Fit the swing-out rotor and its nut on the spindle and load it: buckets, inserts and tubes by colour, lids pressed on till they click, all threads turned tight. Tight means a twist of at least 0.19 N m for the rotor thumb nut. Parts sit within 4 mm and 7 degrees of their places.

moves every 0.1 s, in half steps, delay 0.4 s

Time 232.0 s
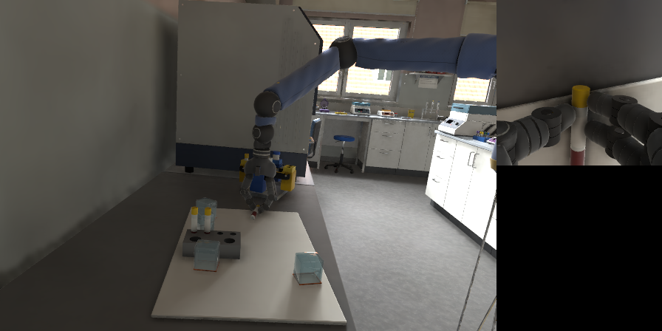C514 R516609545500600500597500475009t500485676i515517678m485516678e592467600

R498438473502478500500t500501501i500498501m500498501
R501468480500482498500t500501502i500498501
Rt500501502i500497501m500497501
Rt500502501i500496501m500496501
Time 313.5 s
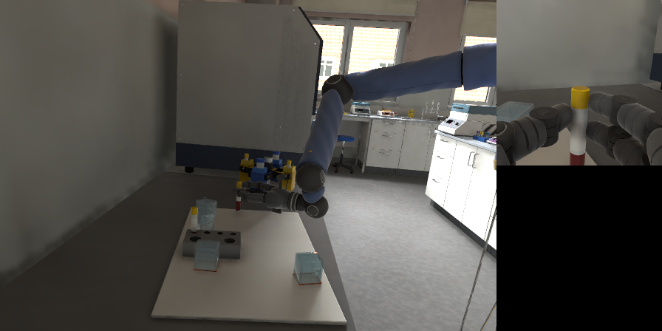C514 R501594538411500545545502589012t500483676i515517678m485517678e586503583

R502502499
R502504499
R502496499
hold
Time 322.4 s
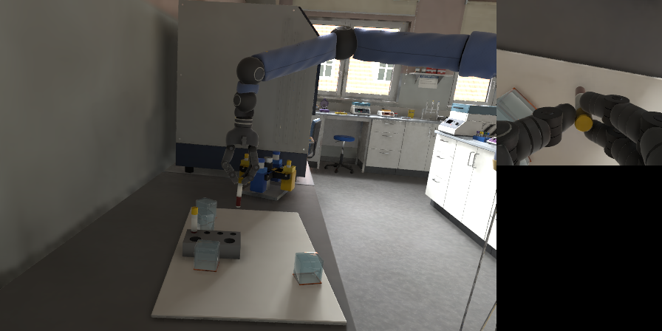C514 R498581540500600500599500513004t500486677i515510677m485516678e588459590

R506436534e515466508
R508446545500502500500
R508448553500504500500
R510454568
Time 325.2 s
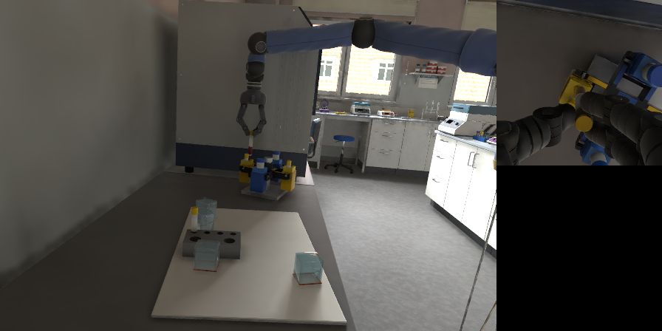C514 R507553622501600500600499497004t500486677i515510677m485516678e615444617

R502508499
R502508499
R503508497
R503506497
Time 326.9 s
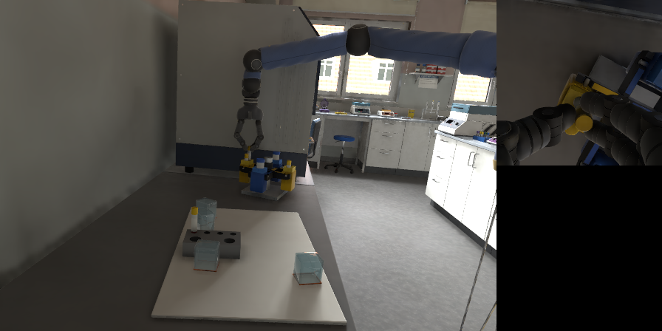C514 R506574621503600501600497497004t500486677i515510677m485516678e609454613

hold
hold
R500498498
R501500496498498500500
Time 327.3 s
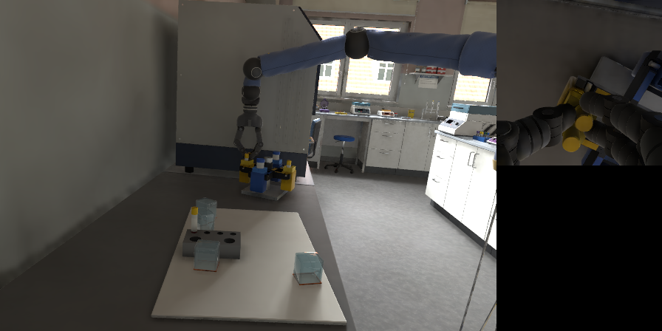C514 R507577621503600501600497497004t500486677i515510677m485516678e609455614

R501502496
R502496499500500500500
hold
hold
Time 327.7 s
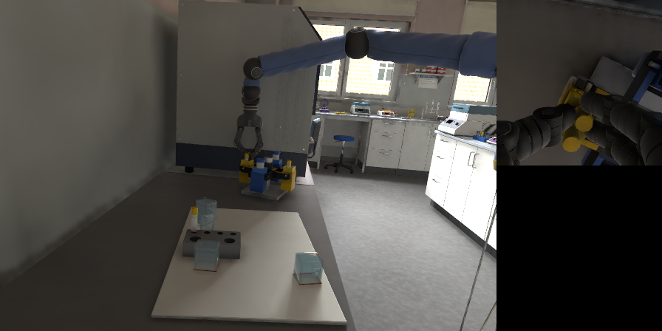C514 R506577621503600501600497497004t500486677i515510677m485516678e609455614

hold
hold
hold
R503494497t500502499m500497499
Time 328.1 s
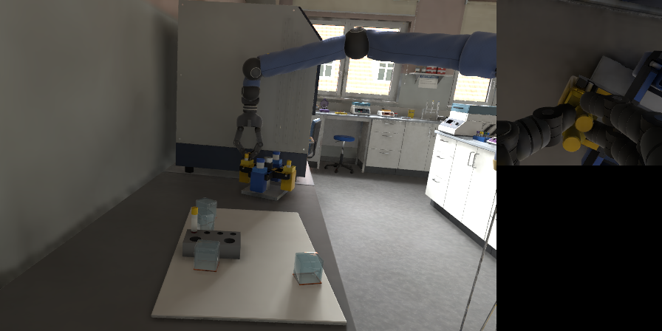C514 R506578621503600500600497498004t500486677i515510677m485515678e608456613

R503492497t500501500m500499500
Rt500499500i500501500m500501500
Rt500497500i500503500m500502500
Rt500496500i500504500m500503500
Rt500494500i500507501m500505500
Rt500494500i500508501m500505500
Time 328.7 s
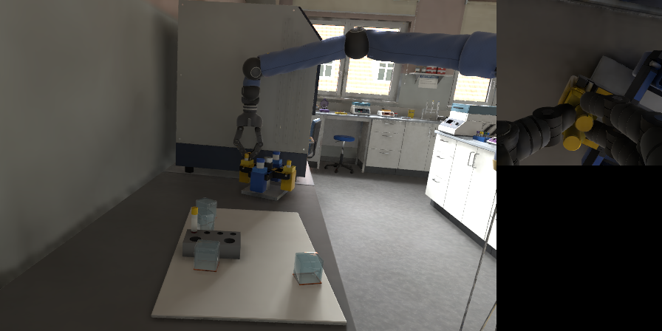C514 R506577621503600500600497498005t500485677i515510677m485516679e608455613

Rt500496500m500502500
R503486497
R503470497i500502500
R501458488
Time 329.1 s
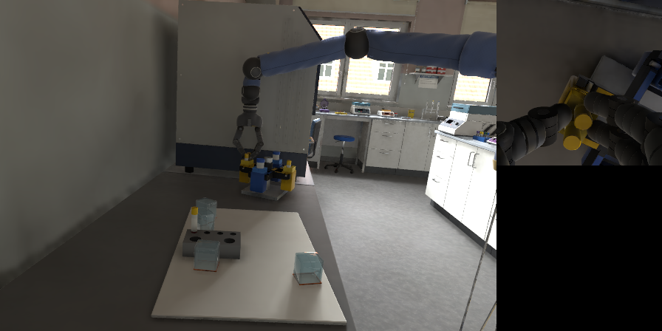C514 R506577621503600500600497498015t500480677i515515677m485520679e608455613

R498458475i500501500
R491462453
R485468433
R480474413t500499500i500501500m500501500
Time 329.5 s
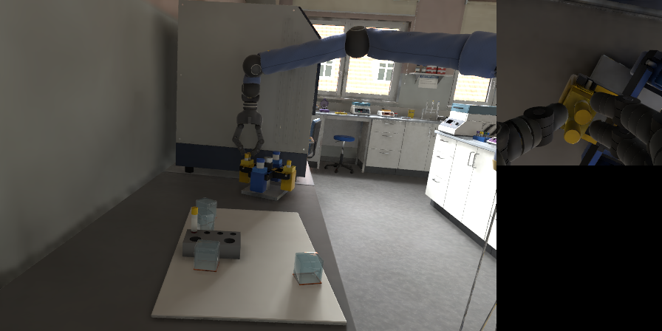C514 R506572620503600500600497498021t500477677i515520678m485521679e609453614

R478478396
R475482383i500501500e459494455
R474486377500500502500e454492450
R474486378
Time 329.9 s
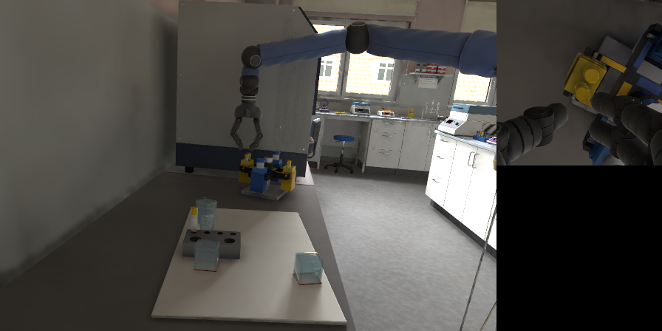C514 R502566607503600500600497498021t500477677i515521678m485521679e606450610

R474488378
R472492378
R472496376
R472494376500502502500
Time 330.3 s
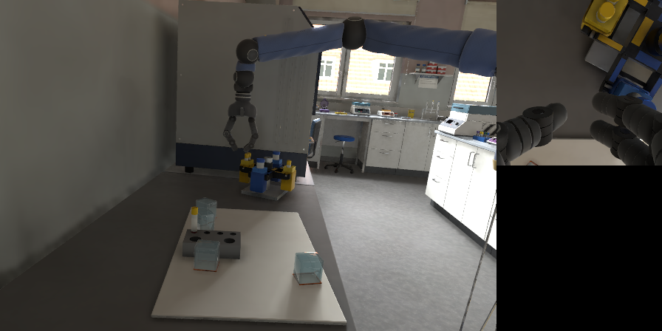C514 R496563582502600501600498498023t500477677i515522678m485522679e598447601

R472494376e450506426
R472496376e449506420
R472498376e450510416
R474498378e453514415
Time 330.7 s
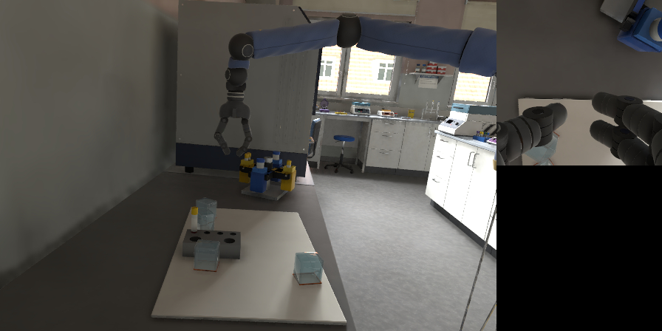C514 R489563556502600501600498497023t500477677i515522678m485522679e589448589

R472500378e456518411
R472502376500500502500e457516405
R474506378e461500396
R473506380e463500388
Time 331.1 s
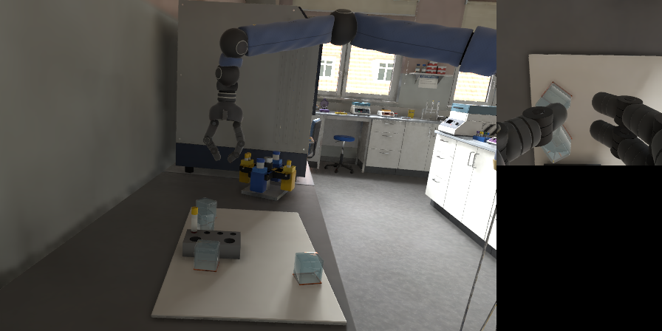C514 R483563530502600501600498497023t500477677i515522678m485522679e579448572

R472508378500500502500e465516387
R474516385
R477518398
R482522413
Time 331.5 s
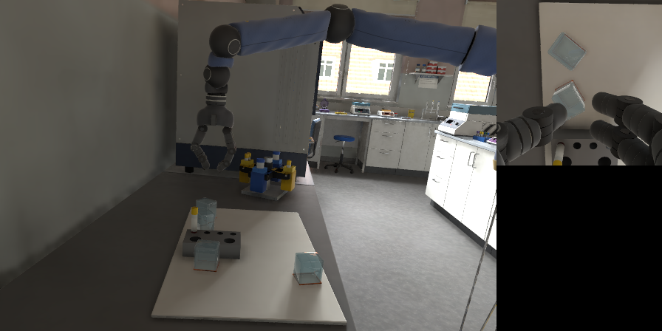C514 R477564507501600500600499497023t500477677i515522678m485522679e572448556

R488528431
R491530451
R495530470
R499522485
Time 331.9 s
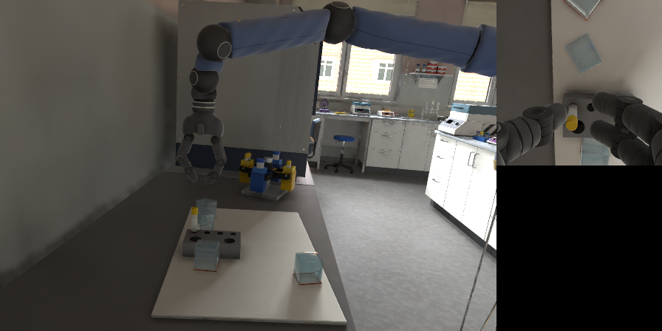C514 R471568484501600500600499497023t500477677i515522678m485522679e566452533

R501510494
R504500499500500502500
hold
R504496499
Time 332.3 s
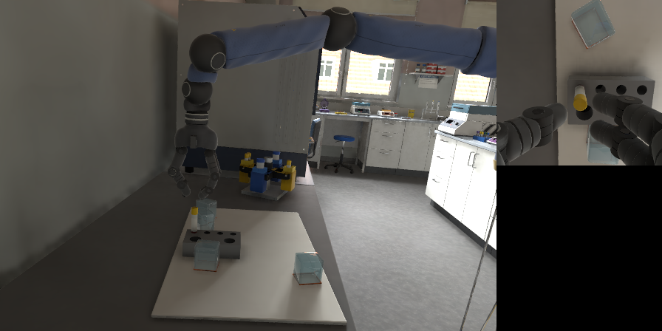C514 R468576474501600500600499497023t500477677i515522678m485522679e564459521

R503510497
R503532495500502502500
R503548495
R502548499
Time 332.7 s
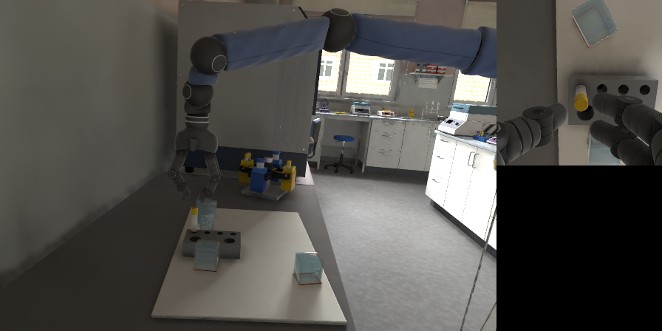C514 R468576474500600500600500497023t500477677i515522678m485522679e564459522

R502536499t500506500i500495500m500494500
R502518499500500500500
Rt500506500i500495500m500494500
R504498499t500506500i500495500m500494500
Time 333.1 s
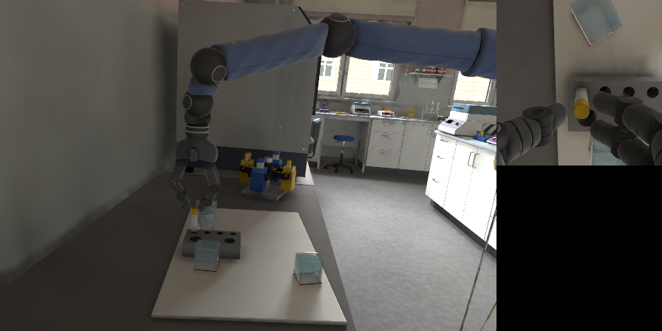C514 R468584474499600500600501496023t500477677i515522678m485522679e563463522

Rt500506500i500495500m500494500
Rt500506500i500495500m500494500
Rt500502499i500499499m500498499
Rt500504498i500497498m500497498
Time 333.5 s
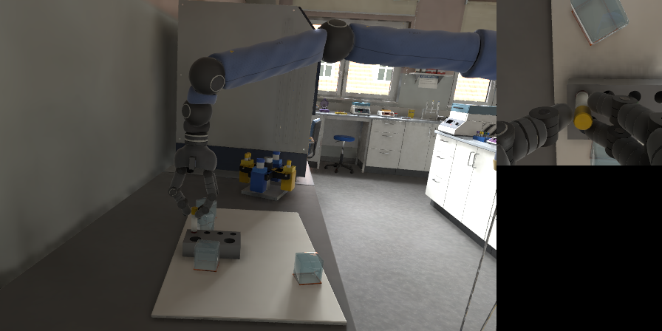C514 R468588474500600500600500496011t500483677i515517678m485516679e563467520

hold
Rt500505498i500495499m500496499
R505494497
R505472497
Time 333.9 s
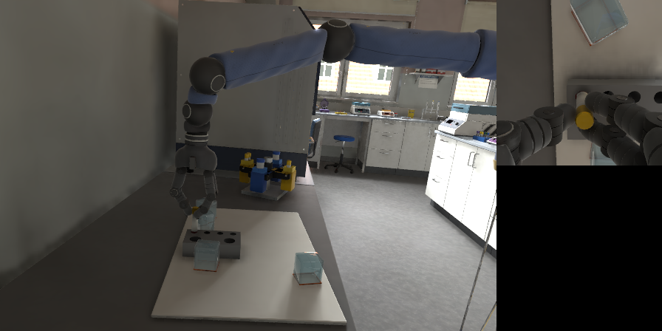C514 R468588474500600500600500496005t500486677i515515678m485513679e563467521

R504448499
R504424501
R508414502
R510416509e505452503
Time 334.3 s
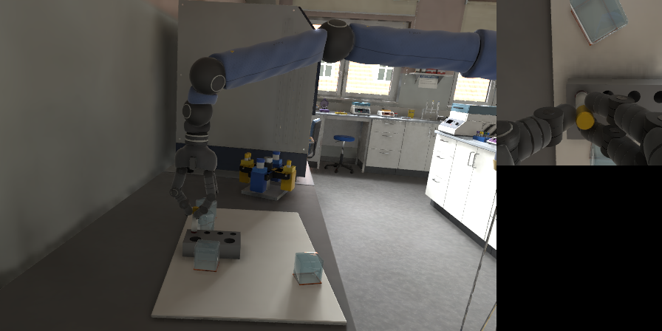C514 R468586473500600500600500496004t500486677i515514678m485512679e563466521

R515430516
R519440525
R523448532
R531452542
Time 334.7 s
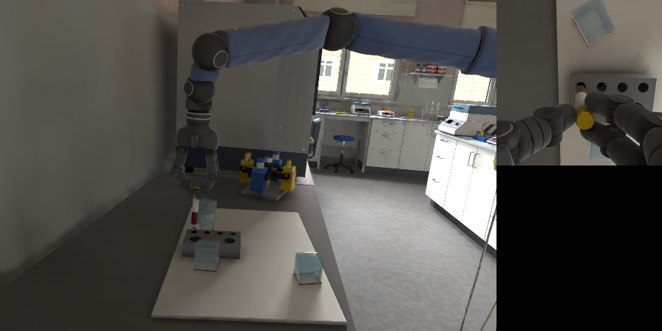C514 R469572474499600500600501496004t500486677i515514678m485512679e564458524

R537454550
R542458557
R546462565e525462566
R554468577e534452574
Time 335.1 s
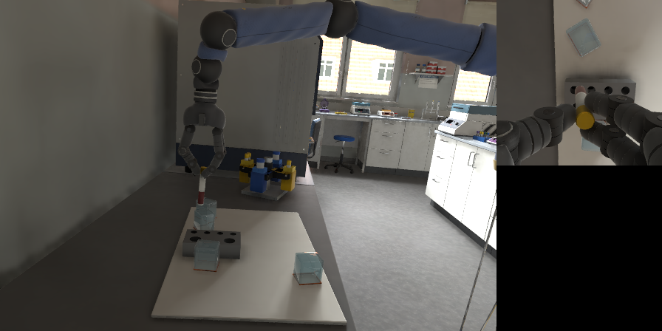C514 R474559482499600500600501496004t500486677i515514678m485512679e567446536

R559468588500498498500e541460586
R564474594e543480595
R565482596e545490595
R566486600e551492597
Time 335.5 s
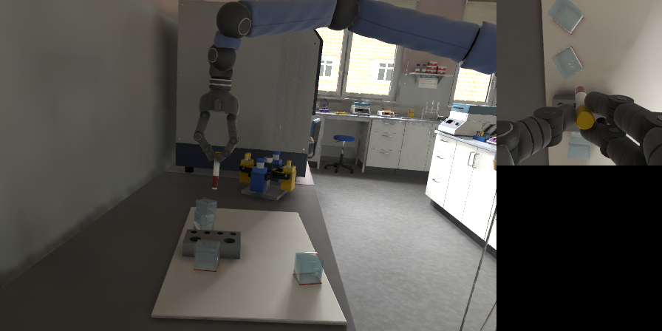C514 R483551496499600500600501496004t500486677i515514678m485512679e574436554

R568488603e555496596
R570490601e560500595
R570492603e564500592
R571496606
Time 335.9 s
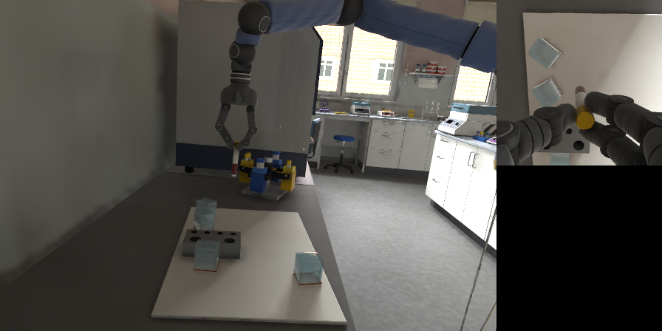C514 R497547518499600500600501497004t500486677i515514678m485512679e586431576

R571496606500498498500
R569498605
R569498605e576512578
R570498603
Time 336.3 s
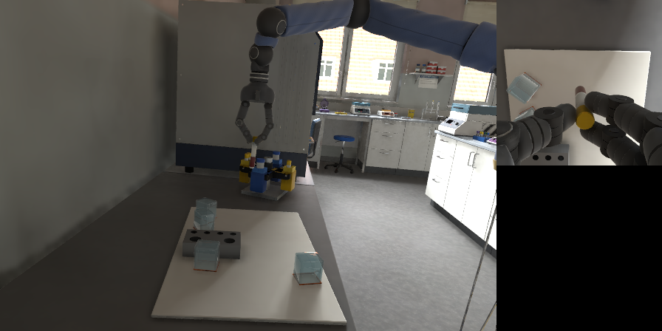C514 R512546541499600500600501497004t500486677i515514678m485512679e601430598

R568496601
R571498606
R569496605e585524564
R566498600e583526557
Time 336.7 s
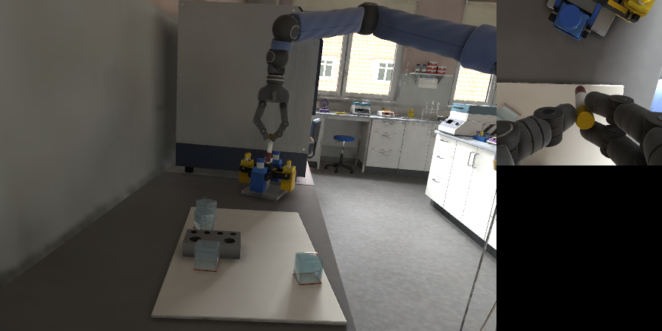C514 R525546561499600499600501498004t500486677i515514678m485512679e614432612

R562502591e575530549
R552512574e557530536
R538524554
R523532532502498500500
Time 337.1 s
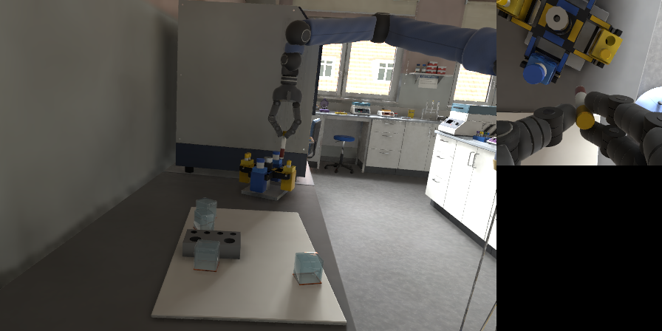C514 R541546587499600499600501498004t500486677i515514678m485512679e639439631

R511534515
R505522503e499522504
hold
hold
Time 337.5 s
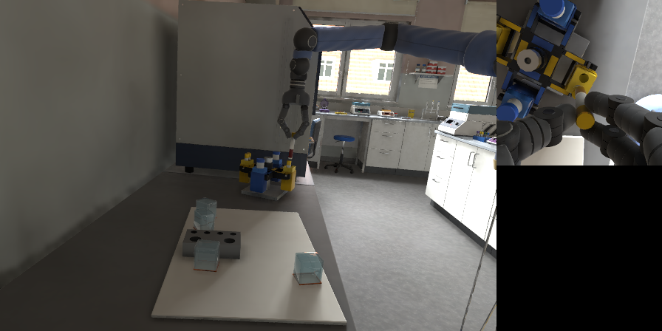C514 R550552600499600499600501498004t500486677i515514678m485512679e649445638

hold
hold
R502498499500500498500
R500500498503500497500
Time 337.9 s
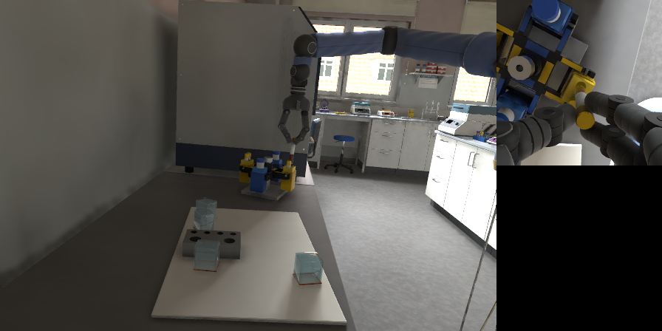C514 R550555601499600500600501499004t500486677i515514678m485512679e650447638

R497504497503500495500
R497506497503500495500i500495498
R500508498503500495500
R502508499
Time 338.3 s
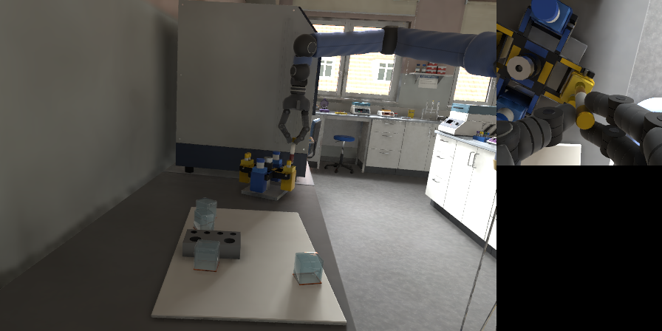C514 R550555601501600500600499499004t500486677i515514678m485512679e648447638

R503508497t500504499m500498499
R502508499
R502506499
hold
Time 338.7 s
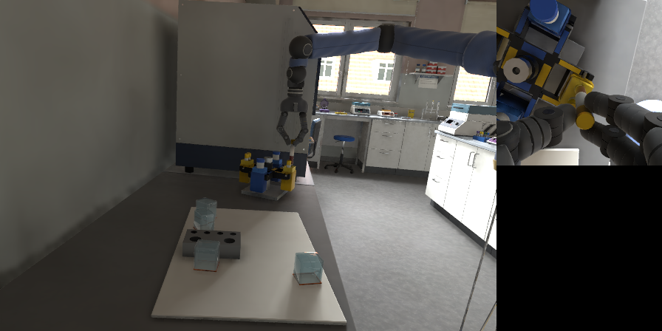C514 R549557601504600502600496499004t500486677i515514678m485512679e644446636

R503498497
hold
hold
R503522497500500502500
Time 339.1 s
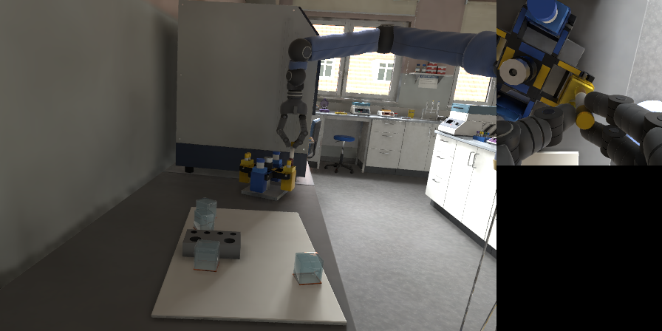C514 R549560601504600502600496499004t500486677i515514678m485512679e644446636

R503548497
R502566499
R500568498e484520496
R503558497t500505498e488514497
R503538497m500497499
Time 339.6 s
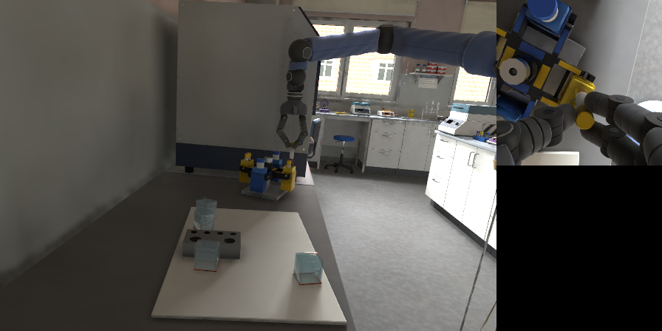C514 R549561600504600502600496499004t500486677i515514678m485512679e644447636

R503518497
Rm500498499
hold
hold
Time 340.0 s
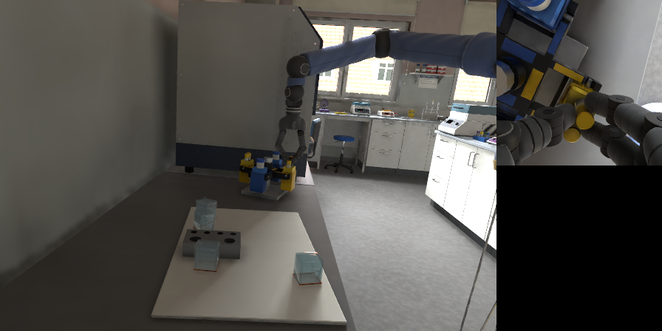C514 R549577600504600502600496499004t500486677i515514678m485512679e640452635

R502500499t500503499i500496499
R504498499t500501500i500499500m500499500
Rt500499500i500501500m500501500
Rt500498500i500502500m500502500
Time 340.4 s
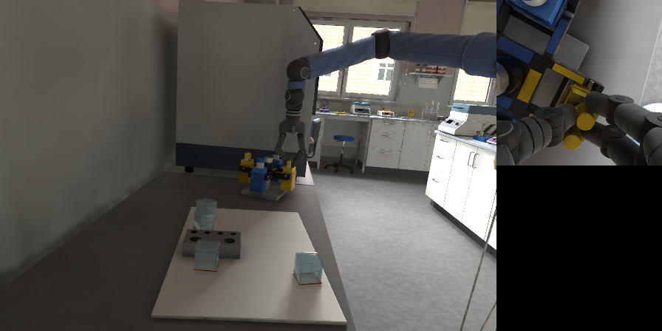C514 R549578600503600502600497499004t500487677i515514678m485512678e640452635

Rt500496500i500503500m500504500
Rt500495500i500505500m500505500
Rt500491500i500508500m500509500
Rt500491500i500505500m500509500
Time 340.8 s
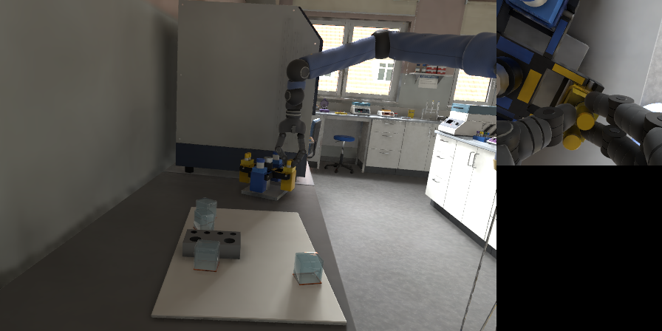C514 R549578600503600502600497499005t500486677i515515678m485512678e640452635

R502488499t500492500i500501500m500509500
R502466499t500498500m500503500
R499450494t500501500m500499500
R493448486500498500500t500502500m500497500
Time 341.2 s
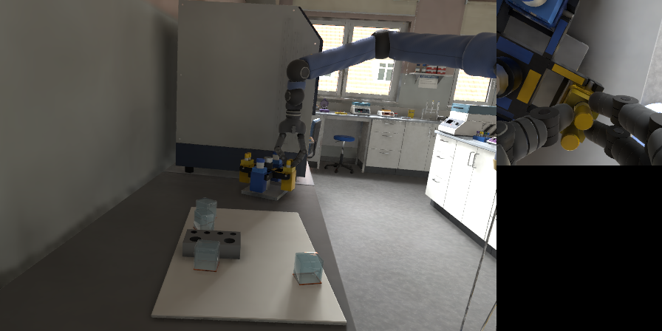C514 R549578600503600502600497499014t500482676i515520678m485517678e641452635

R476456472500492500500t500502500
R452468450500482500500e446474467
R432480430500476500500t500492500i500509500m500508500e420470448
R421488417500472500500t500483500i500517500m500516500e408474437
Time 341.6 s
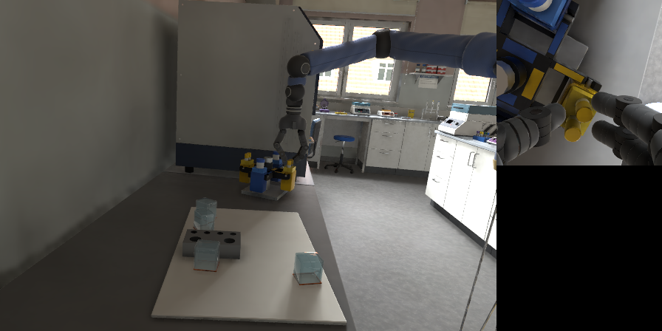C514 R549572600503600502600497499023t500476676i515521678m485523678e642450635

R416492412500470502500t500483500i500517500m500517500e407482432
R415492410500468502500e407486426
R415494410500468502500e410490423
R415496410498468501500e412498419
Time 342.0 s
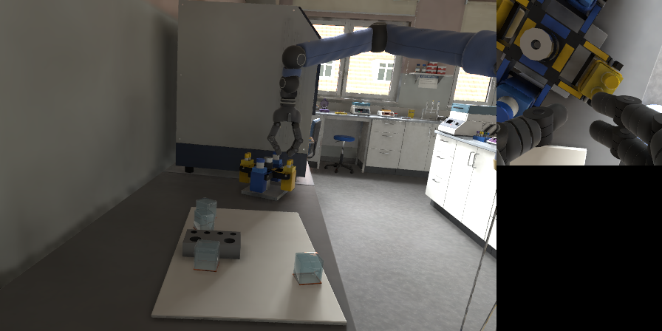C514 R539566591503600502599497510024t500476676i515522678m485523678e631445629

R416498412500470502500e417500416
R414498412499470504500e419502411
R416502412499470504500e423502408
R420506415498470501500
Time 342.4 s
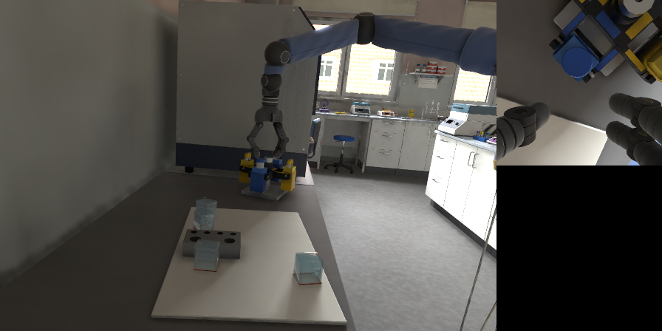C514 R518566570502600502593497536057t500459677i515539678m485539678e607440608

R425510420498472501500
R431514428499476504500e442544424
R437520436499478504500e449550430
R446528444500480502500e452548427
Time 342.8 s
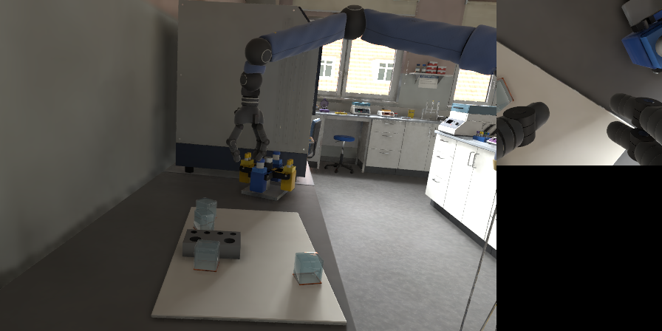C514 R501566553501600502584498554058t500459677i515539678m485539678e594439593

R451530447500482502500e456542426
R461536456500484502500e464538434
R470540464500488502500
R476548472500490502500
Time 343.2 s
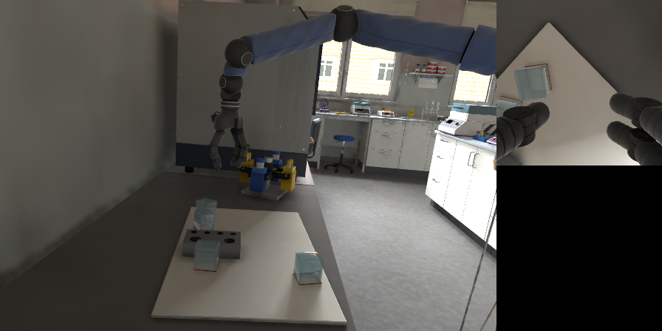C514 R484571536501600500571499570058t500459677i515539678m485539678e579447571

R482548479e481562469
R492546490501496502500e487566485
R499534496e492546490
R501514496500500502500e495522488
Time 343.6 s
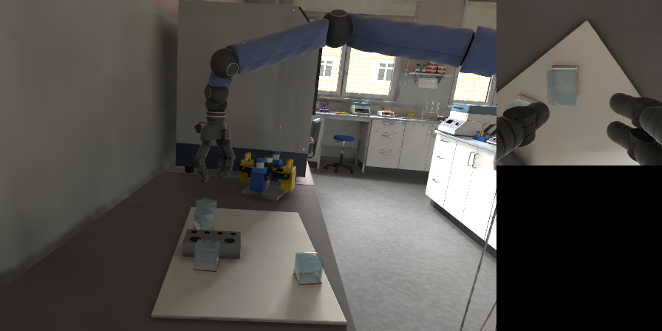C514 R475580527501600500563499578058t500459677i515539678m485539678e572454559

hold
hold
hold
R501520496
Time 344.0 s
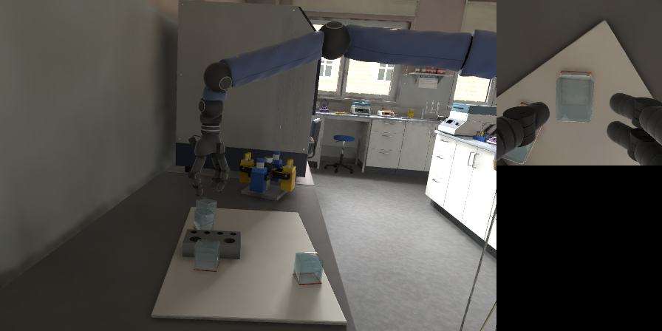C514 R473590526501600500561499579058t500459677i515539678m485539678e571462558

R499544494500498500500
R502552492
R501544496t500504500i500495500m500496500
R504526499t500512500i500488500m500488500
